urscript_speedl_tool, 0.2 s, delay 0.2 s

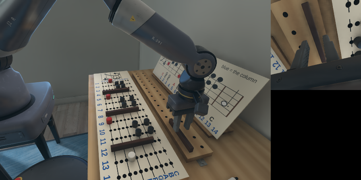R 158 341 346, 0 100 0, -96 0 -27, 30. Base. Camera 383, 1 50 86, 100 -1 0

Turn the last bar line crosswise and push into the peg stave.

speedl(in_tool([0.002, -0.001, 0.061, 0.00, 0.00, 0.00]), a=5)
rq_move(186)
set_base([0.000, 0.000, 0.00])
